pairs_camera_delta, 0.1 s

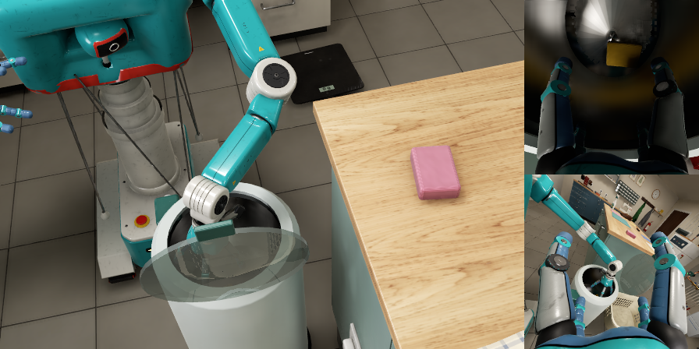R -455 -148 1105, 100 1 4, 0 91 -42, 126, tips 0 -73 123, 72 0 123, 0 72 123, -72 0 123. L -117 193 1315, -4 70 72, 100 5 1, 126, tips 0 73 123, 73 0 124, 0 -70 124, -71 0 124. Camera 1702, -9 -63 -77

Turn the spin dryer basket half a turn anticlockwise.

R: position x=+0 y=+0 z=+0 | L: position x=+2 y=+5 z=-5 rotation rx=-0.5 ry=-3.8 rz=-4.6 thumb thumb_x=+0 thumb_y=-1 thumb_z=+0 index index_x=-1 index_y=+0 index_z=+0 middle middle_x=+0 middle_y=-4 middle_z=-2 ring ring_x=-2 ring_y=+0 ring_z=-1
